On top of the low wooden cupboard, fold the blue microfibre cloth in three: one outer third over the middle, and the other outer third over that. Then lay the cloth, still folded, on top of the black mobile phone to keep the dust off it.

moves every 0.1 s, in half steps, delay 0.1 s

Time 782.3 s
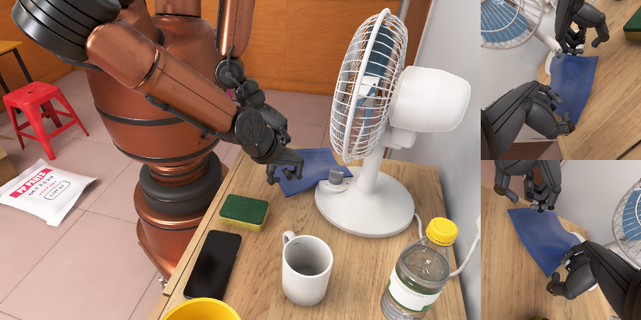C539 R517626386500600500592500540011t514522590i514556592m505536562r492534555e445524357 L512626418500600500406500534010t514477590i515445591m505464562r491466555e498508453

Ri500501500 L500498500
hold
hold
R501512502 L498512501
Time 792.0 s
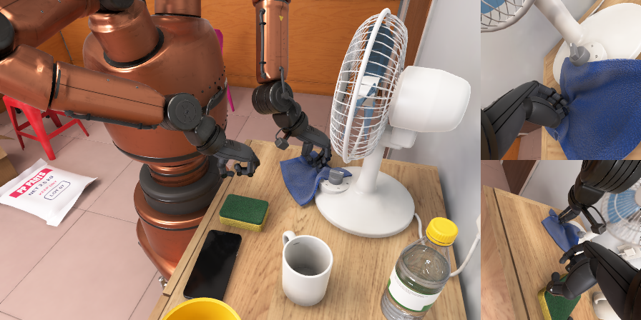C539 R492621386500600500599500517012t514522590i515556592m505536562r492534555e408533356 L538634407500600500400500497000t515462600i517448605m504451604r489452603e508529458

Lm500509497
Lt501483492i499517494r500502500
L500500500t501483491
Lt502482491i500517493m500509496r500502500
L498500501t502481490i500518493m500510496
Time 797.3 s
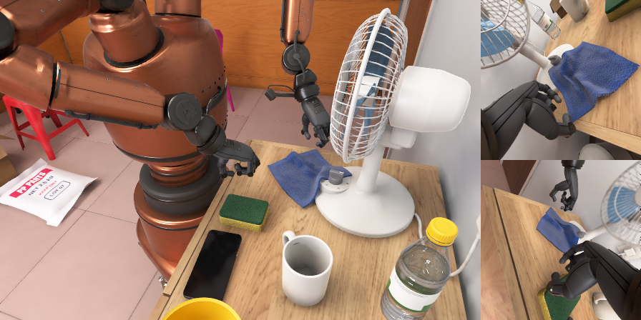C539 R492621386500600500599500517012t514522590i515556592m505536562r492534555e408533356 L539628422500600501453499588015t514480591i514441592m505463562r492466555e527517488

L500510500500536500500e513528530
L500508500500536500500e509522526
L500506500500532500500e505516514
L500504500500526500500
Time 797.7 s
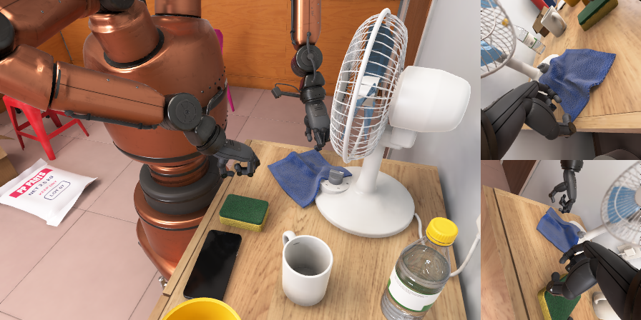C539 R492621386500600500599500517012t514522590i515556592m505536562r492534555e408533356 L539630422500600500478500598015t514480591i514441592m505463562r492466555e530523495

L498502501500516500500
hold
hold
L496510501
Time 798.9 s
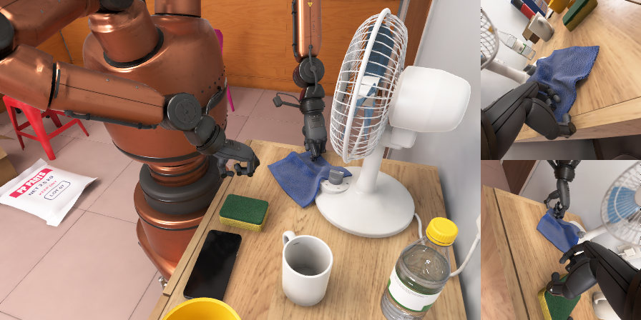C539 R492621386500600500599500517012t514522590i515556592m505536562r492534555e408533356 L537637421500600500488500599015t514480591i514442590m505463562r492466555e530532495

hold
Lt500495500i500504501
hold
hold
Li500504501
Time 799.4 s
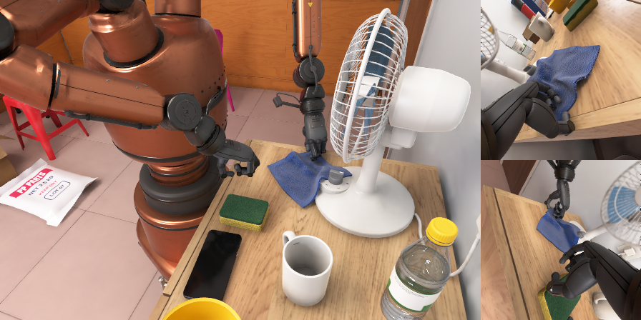C539 R492621386500600500599500517012t514522590i515556592m505536562r492534555e408533356 L537637421500600500488500599009t514476591i515445590m505463562r492466555e530532495

Lt500498500
Lt500502500i500504501
Lt500504500i500504501
hold
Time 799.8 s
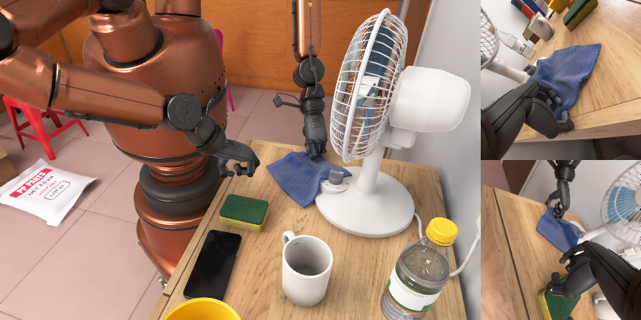C539 R492621386500600500599500517012t514522590i515556592m505536562r492534555e408533356 L537637421500600500488500599007t514476591i515448591m505463562r492466555e530532495

Lt500502500i500504501
Lt500497499i500500501
Lt501494498i501502499m500500498r500500499
Lt501492498i501504498m500500497r500500497
Lt501494498i501505498
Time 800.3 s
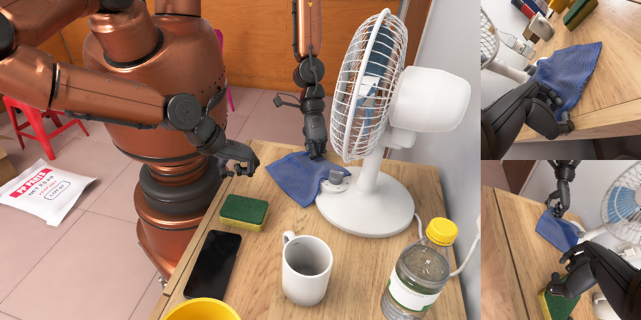C539 R492621386500600500599500517012t514522590i515556592m505536562r492534555e408533356 L538637421500600500488500599005t514474589i516451590m505463561r492466555e530532495

Lm500500497
L498498504t500497499i500504499r500500498
L498490504m500500497r500500498
L497482502t500497500i500504500r500500498
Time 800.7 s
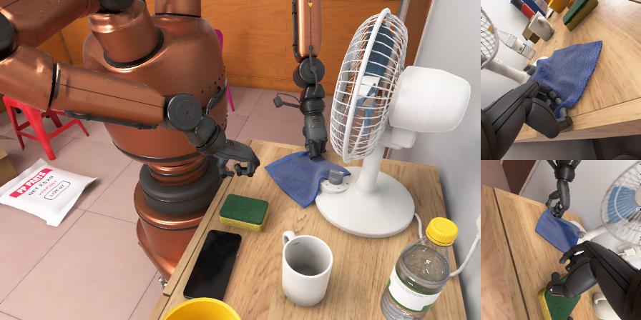C539 R492621386500600500599500517012t514522590i515556592m505536562r492534555e408533356 L537637421500600500488500599000t515470588i516453589m505463558r492466552e530532495

L498474501t500496499i500504499m500500497r500500498
L498472501i501505499r500500498
L500474500t500495498m500500498r500500498
L500480500i501505498m500499498r500499498
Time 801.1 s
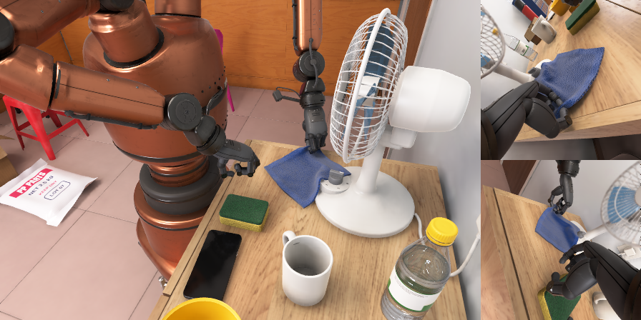C539 R492621386500600500599500517012t514522590i515556592m505536562r492534555e408533356 L537633421500600500488500599000t515470589i516455590m505463555r492466549e531527495

Li501505498
hold
Lt500494498r500499499
Li500505498
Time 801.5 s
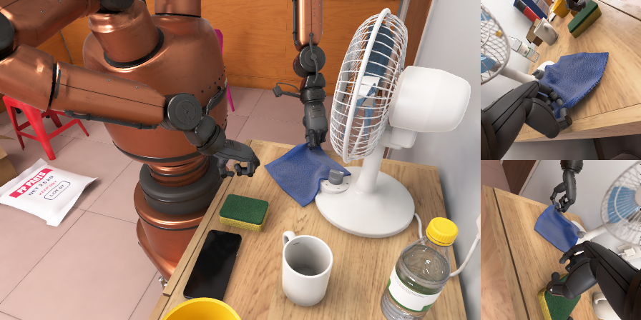C539 R492621386500600500599500517012t514522590i515556592m505536562r492534555e408533356 L537630421500600500488500599000t515470590i517456591m505462553r492465547e530525495

L500498500t501490495i501509495m500500501r500499500
L500496503t502484491i503515490
L499492506t502483490e504498515
L499492508m500500499
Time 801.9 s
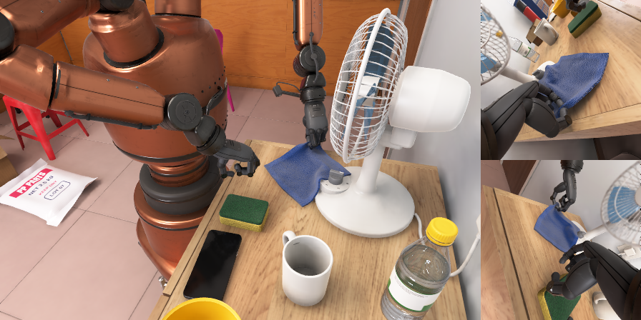C539 R492621386500600500599500517012t514522590i515556592m505536562r492534555e408533356 L537629422500600500488500599000t515469590i516456591m505462554r492464547e531524496

L497494510i503515489
L497494510
L498496511
L498498511i503516489
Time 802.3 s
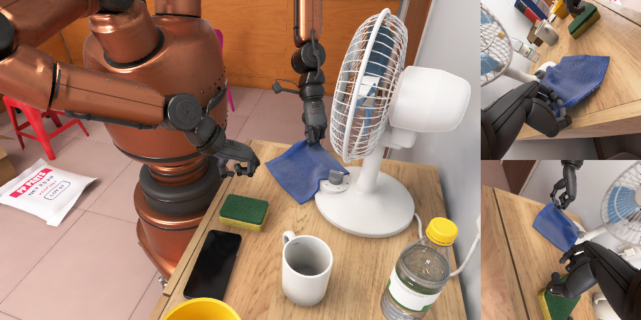C539 R492621386500600500599500517012t514522590i515556592m505536562r492534555e408533356 L537628423500600500488500599000t515469590i516456591m505462553r492464547e531524498

L497500510
hold
Lt502483489
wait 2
L498500507
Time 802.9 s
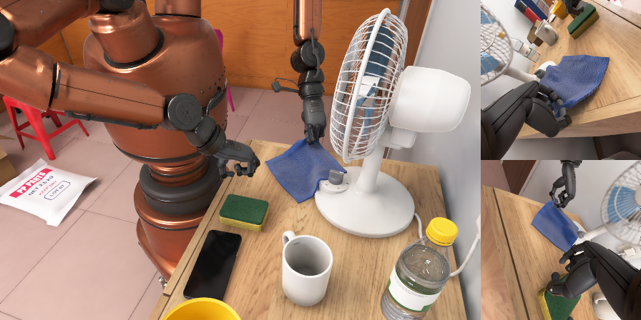C539 R492621386500600500599500517012t514522590i515556592m505536562r492534555e408533356 L537628424500600500488500599000t515468590i516455591m505462553r492464547e532524500

L497500510e504506515
L497500512e504506519
L496500515e504504515
L498500514e503504518
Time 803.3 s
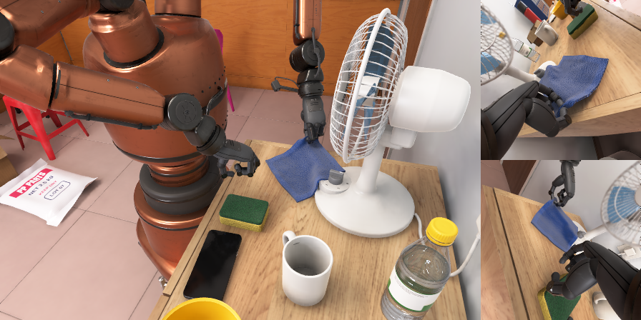C539 R492621386500600500599500517012t514522590i515556592m505536562r492534555e408533356 L536628426500600500488500599000t515468590i516455592m505462553r492464547e532524502

L498502514e503506518
L496502515i504517488e502502513
L497500512500502500500e502504513
L497502510
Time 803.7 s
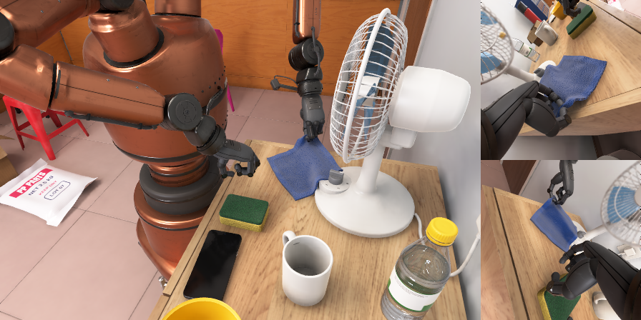C539 R492621386500600500599500517012t514522590i515556592m505536562r492534555e408533356 L536628427500600500488500599000t515468590i516455592m505462553r492464547e533525504

hold
hold
L488502504500492500500
L476502501500484500500
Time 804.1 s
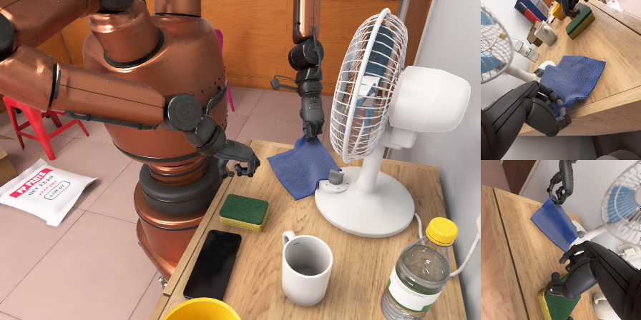C539 R492621386500600500599500517012t514522590i515556592m505536562r492534555e408533356 L535628427500600500486500599000t515468590i516455592m505462553r492464547e533526506

L467502499501478502500
L462502496501474502500t503483489
L460502493500472500500
L458500491500472500500
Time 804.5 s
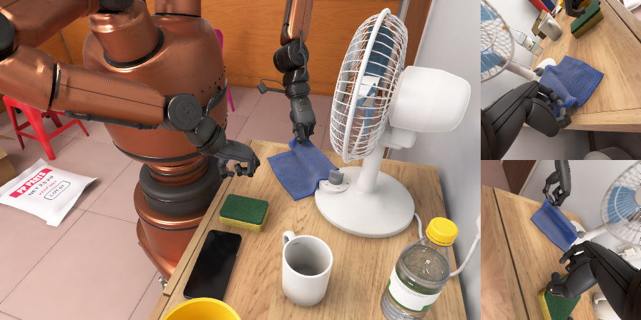C539 R492621386500600500599500517012t514522590i515556592m505536562r492534555e408533356 L529628426500600500471500596000t514468590i516455592m505462553r492464547e533532510

L461500491500474500500
L462500493500476500500
L466500495499480498500
L475500496499484498500
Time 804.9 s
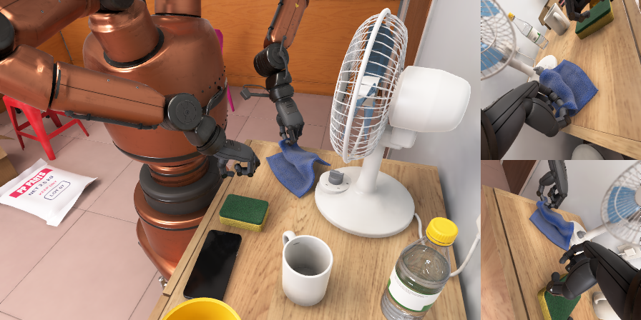C539 R492621386500600500599500517012t514522590i515556592m505536562r492534555e408533356 L521628424500600500454499589000t514468591i516455592m505462552r492464547e532541510

L482500499500490500500
L487500500500494500500
L493500500
hold
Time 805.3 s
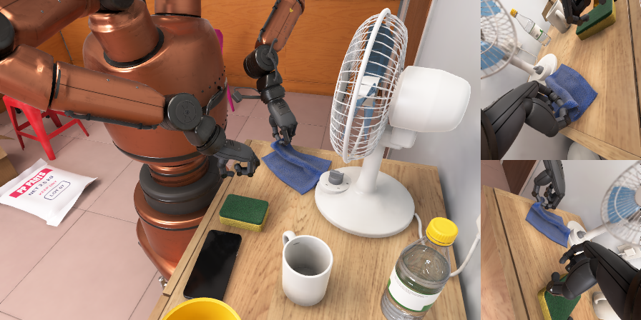C539 R492621386500600500599500517012t514522590i515556592m505536562r492534555e408533356 L518628424500600500448500585000t514468590i516455592m505463552r492464547e531545509

hold
R508500514 L505498506500502500500
R516500528 L508498514500504500500
R525500541500498500500 L513498520500504500500
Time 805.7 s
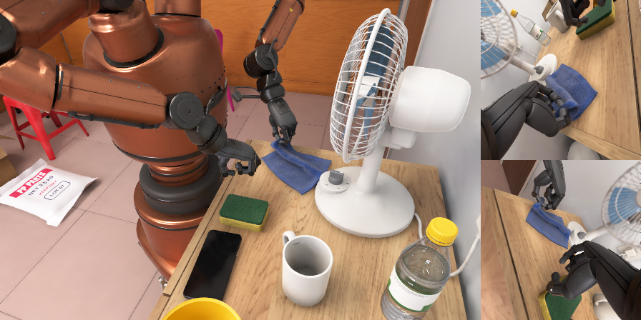C539 R493621388500600500599500517012t514522590i515556592m505536562r492534555e409534356 L518628425500600500449500586000t514468590i516455592m505463552r492464547e532544509

R531502552 L515496524500506500500
R538504564500498500500 L519498529500508500500
R542504571e564540500 L521500532501508502500
R541510572500498500500e577528500 L525502531501508502500
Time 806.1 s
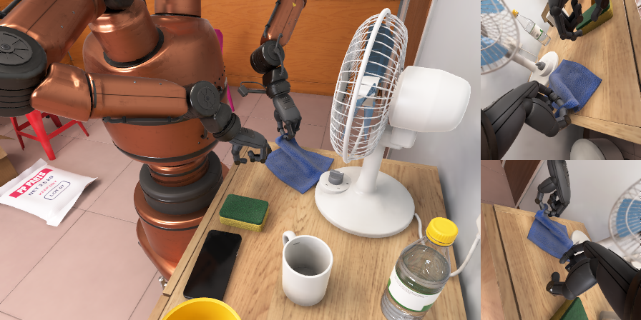C539 R502622402500600500598500519012t514522590i515556592m505536562r492534555e420544356 L522628431500600500454500589000t514468590i516455592m505463552r492464547e533541516

R537516567e572534506 L526506528500506500500
R528524554e553540511 L521508522500506500500
R517528542500498500500e543530511 L516508515500506500500
R509524528e539508506 L513506510500506500500
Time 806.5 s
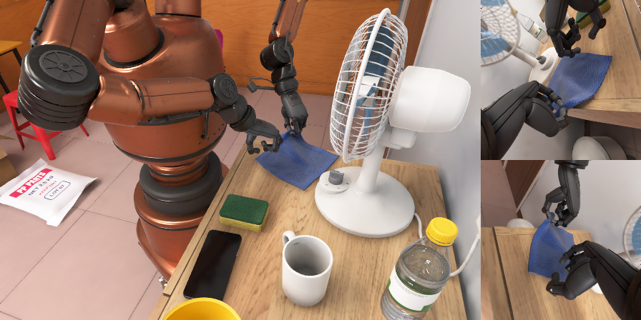C539 R507626413499600500598501520012t514522590i515556592m505536562r492534555e431550357 L527629435500600500457500590000t514468590i516455592m505463552r492464547e533539520

R506518518e532498503 L510504507500504500500
R504510509e517496500 L506502505500502500500
Re506500501
hold
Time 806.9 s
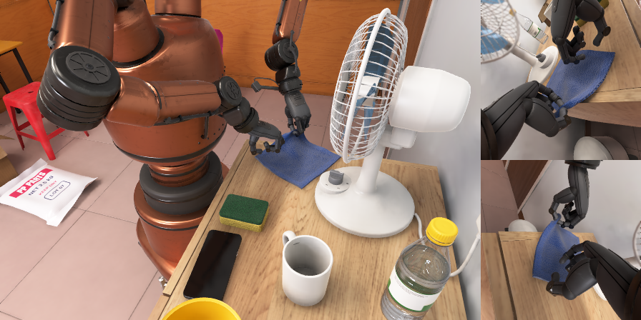C539 R509630417499600500598501520012t514522590i515556592m505536562r492534555e437551358 L529630437500600500460500592000t514468590i516455592m505463552r492464547e533538521

hold
hold
R491508504e500500500
R482520509e502500499
R482528509e511500502
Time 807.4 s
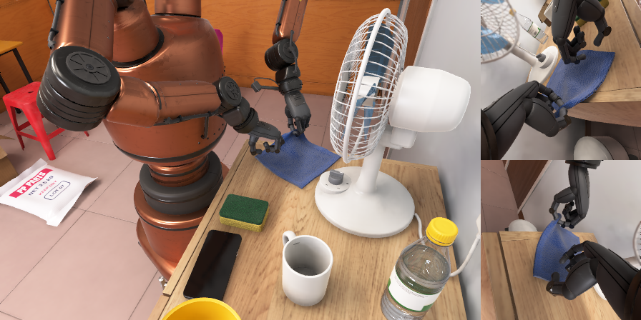C539 R508630417499600500598501520012t514522590i515556592m505536562r492534555e437551358 L529630437500600500460500592000t514468590i516455592m505463552r492464547e533538522

R488532507e518498501
R495526504e520498503
R500518500499498498500e514498502
R499510498i499501500e508498501
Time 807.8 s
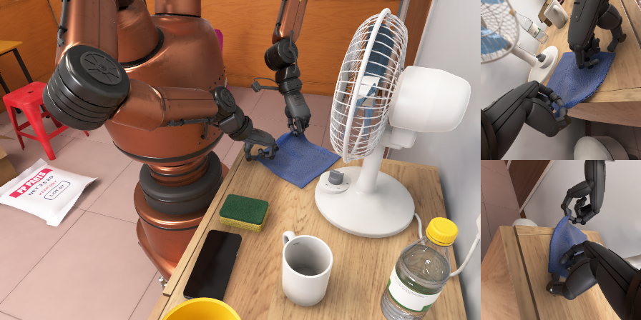C539 R505636418500600500598500520012t514522590i515556591m505536562r492534555e441551359 L529630437500600500460500592000t514468590i516455592m505463552r492464547e533538522

Rt500500501
Ri499502502
hold
Rt500504501i500497502
hold
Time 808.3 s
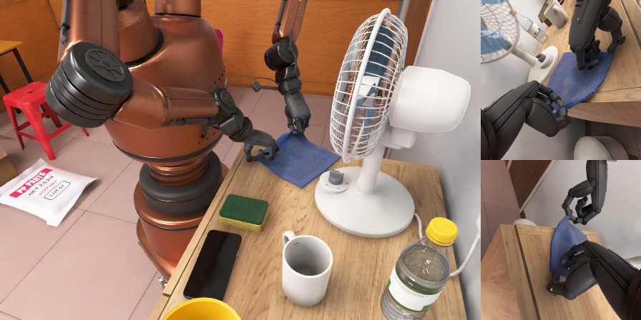C539 R505637418501600500598499521011t514523590i515556590m505536562r492534555e442550359 L529630437500600500460500592000t514468590i516455592m505463552r492464547e533538521

R499508498501502502500i500496501 L500500500
Rt500502500i500496501
Rt500502500i500496501
Ri499502501
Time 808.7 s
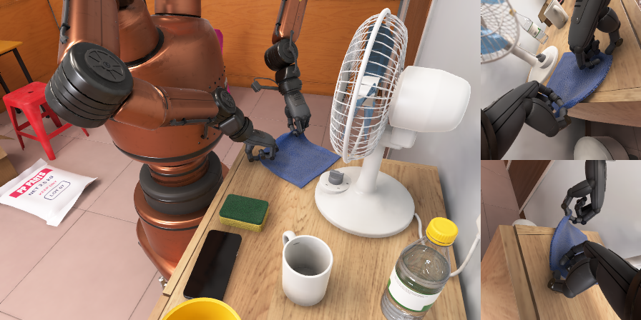C539 R506637418501600500598499521005t514527590i515552590m505536562r492534555e442551359 L529630437500600500460500592000t514468590i516455592m505463552r492464547e533538522

Rt500499500i500500501
Rt500501499i500498500m500500498r500500499
Rt501503499i501495499m500500497r500500497
Rt501504499i501495499
R497504500t501504499i501496500m500500497
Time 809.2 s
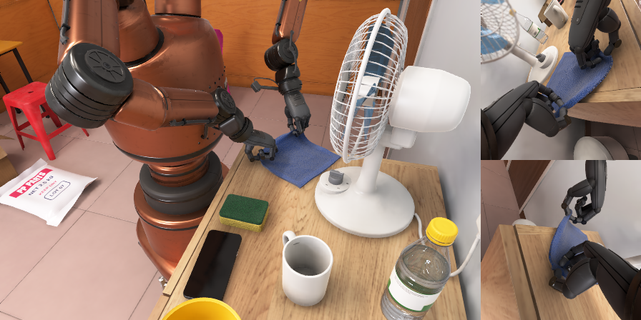C539 R506637418501600500598499521000t515530589i516549589m505536560r492534553e442551359 L529630437500600500460500592000t514468590i516455592m505463552r492464547e533538522

R497494500i500497500m500500497r500500498
R497484500t500503499i500497500r500500498
R500474500i500496499m500500497r500500498
R500470500t500504499r500500498
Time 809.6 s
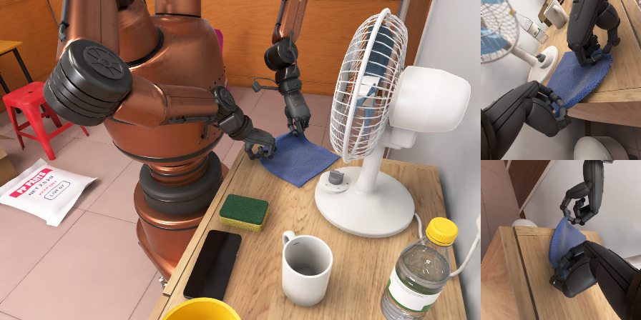C539 R505635418500600500598500520000t515531589i516546589m505536557r492534551e442549358 L529630437500600500460500592000t514468590i516455592m505463552r492464547e533538522

R499480498m500500497r500500498
Ri500496499r500501498
Ri501495499m500501498r500501498
Rt501505498
Ri501495498m500501499r500501499 L497498500
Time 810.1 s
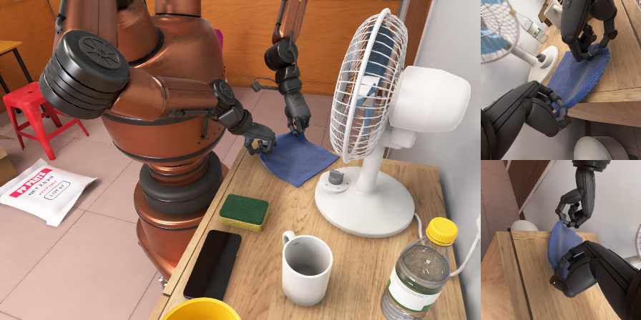C539 R505631418500600500598500520000t515531590i516546591m506537553r492535548e442546358 L529630437500600500460500592000t514468590i516455592m505463552r492464547e533538522

R494496492 L490496497500496500500
R490492483500498500500r500501499 L482492493500492500500
R483488470500496500500 L472490486500488500500
R479486461500496500500i501495498 L463488480500484500500
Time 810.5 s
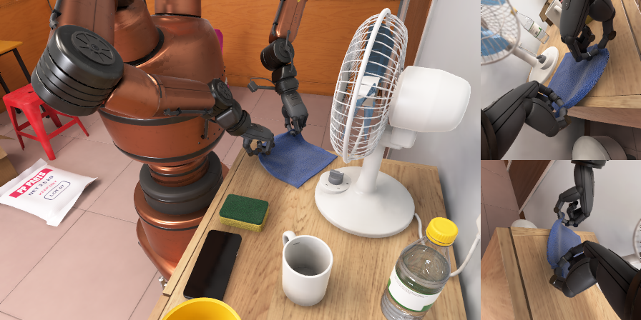C539 R504630416500600500598500521000t515531590i516545591m505537552r492536547e441544357 L526629436500600500456500590000t514468590i516455592m505463552r492464547e533539521

R475486456500496500500e453472490 L455490476500480500500
R474488452500496500500e447476492 L449492475500478500500
R475494449500496500500t500506497e455470493 L448498474499478498500
R474500452500496500500e464468495 L447504475499478498500
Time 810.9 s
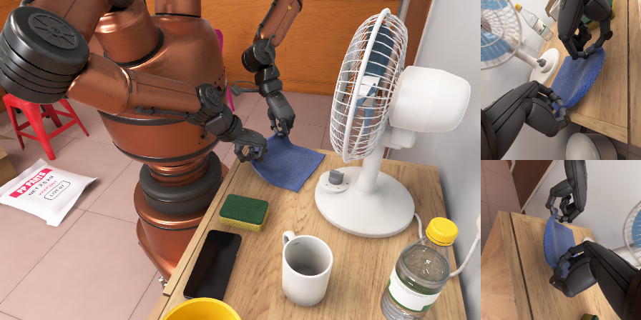C539 R498628404500600500597500525000t515531590i517545591m505537552r492536547e429535354 L515627430500600500441500581000t513468590i516455592m505463552r492464547e531547514

R473508457500496500500i500495497e469480498 L444512474500476500500
R471514461500496500500e470488500 L440516480500478500500i504517488e479542445
R471516477500496500500e473500500 L442518493500480500500e482528449
R471516494498496501500e474508502 L451520504500482500500e487514455
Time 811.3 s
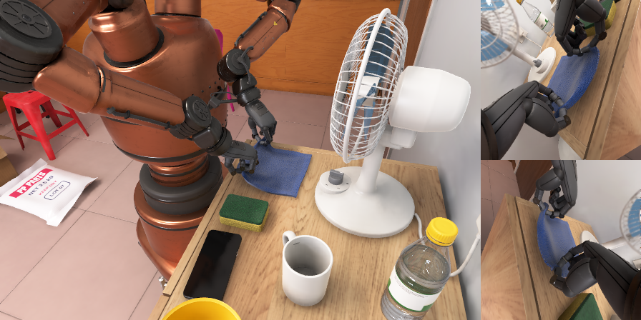C539 R493630397500600500596500527000t515532590i516545591m506537552r492536547e424532354 L503630426500600500430500571000t513468590i516455592m505463552r492464547e528555505

R477514502e478512501 L466516508500488500500e490504463
R482510503500498500500e484508502 L478510507500492500500e493502478
L489506506e497502490
R497500500 L497502502
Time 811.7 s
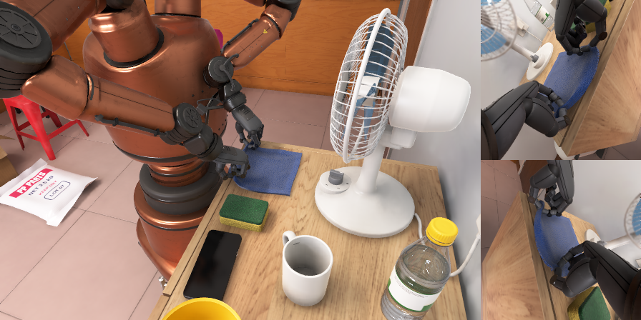C539 R488633397500600500596500529000t515532590i516545591m506537552r492536547e419535354 L496633427500600500424500565000t513468590i516455592m505463552r492464547e526557497

hold
hold
R514496495 L515494496e505478494
R530494490 L530490493e510458487
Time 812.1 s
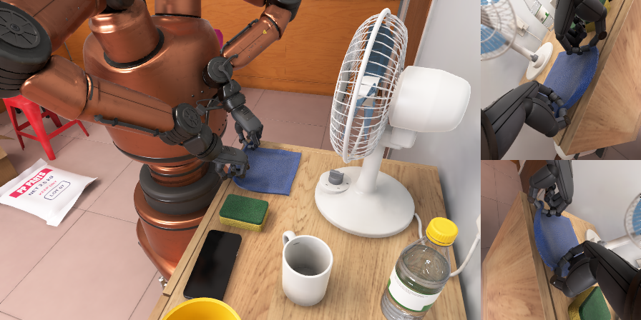C539 R488632397500600500596500529000t515532590i516545591m506537552r492536547e419534354 L497633427500600500424500565000t513468590i516455592m505463552r492464547e526557497

R532494489 L534490489e510464493
R526496491 L533492491
R521498492 L531496492
R521502495 L528502491
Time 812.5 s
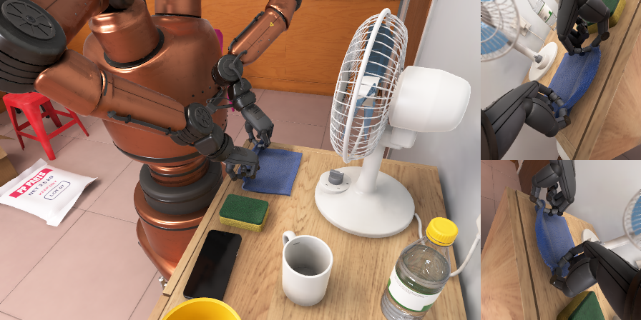C539 R495632395500600500596500529000t515532590i516545591m506537552r492536547e425533354 L504631425500600500424500565000t513468590i516455592m505463552r492464547e528550496

R518506494 L525508494
R515508494 L521510495
R510508497 L515510496
R506506498 L509510498
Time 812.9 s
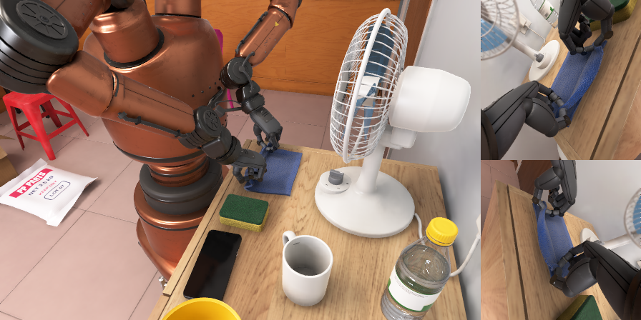C539 R499633394500600500596500529000t515532590i516545591m506537552r492536547e429533354 L509633423500600500424500565000t513468590i516455592m505463552r492464547e528549497

L504506499
hold
hold
R490492500 L489490506
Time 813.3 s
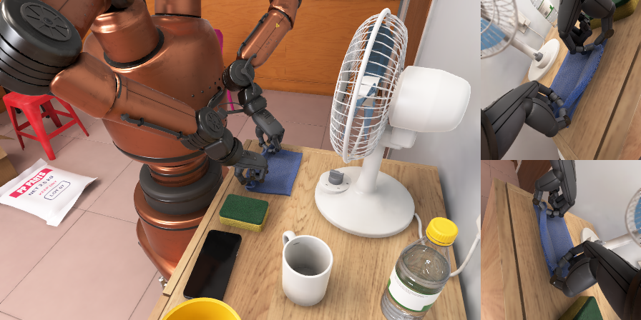C539 R499634394500600500596500529000t515532590i516545591m506537552r492536547e430534354 L510634423500600500424500565000t513468590i516455592m505463552r492464547e528550497

R480486503 L476482511
R466486508 L462484516
R458492511 L453492517
R458502511 L450502517
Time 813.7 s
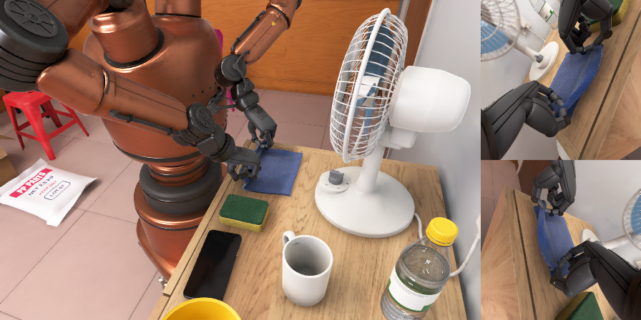C539 R494631395500600500596500529000t515532590i516545591m506537552r492536547e426532354 L504631425500600500424500565000t513468590i516455592m505463552r492464547e528549497

R464508509 L456510515e490510480
R478504507 L473508510e493496478
R490498503 L489500506e499484481
R502492499 L504490499
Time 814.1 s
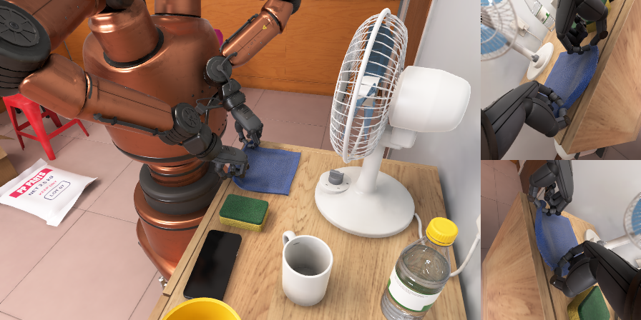C539 R488632397500600500596500529000t515532590i516545591m506537552r492536547e419534354 L496632427500600500424500565000t513468590i516455592m505463552r492464547e527551493

R511486494 L515484496
R520486493 L524484495
R521490492 L525488494
R515494494 L516494495
